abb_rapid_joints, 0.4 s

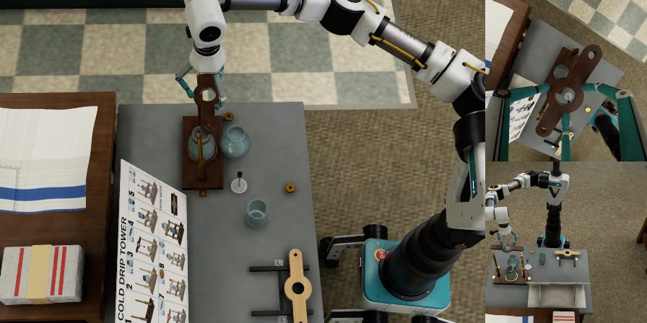R joints 103 30 -80 52 -94 106 14, 696 -216 336, 0 0 -100, -99 -14 0, 69, tips 0 -44 199, 35 20 199, -34 18 199. Torso joints 305. Camera 561 590 1614, 2 -44 -90, -99 -10 3
MoveAbsJ [103.0,30.2,-79.7,51.6,-93.6,106.2,13.7], vmax, fine, tool0;
g_MoveTo 68.6;
Set_thumb [0.0,-43.6,198.7];
Set_index [35.2,19.6,198.9];
Set_middle [-33.5,18.4,198.5];
Set_torso [305.3];

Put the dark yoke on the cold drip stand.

MoveAbsJ [102.2,26.8,-80.3,44.9,-94.7,103.8,9.2], vmax, fine, tool0;
g_MoveTo 53.8;
Set_thumb [0.0,-14.3,192.8];
Set_index [8.8,-5.8,189.9];
Set_middle [-10.4,-3.2,190.6];
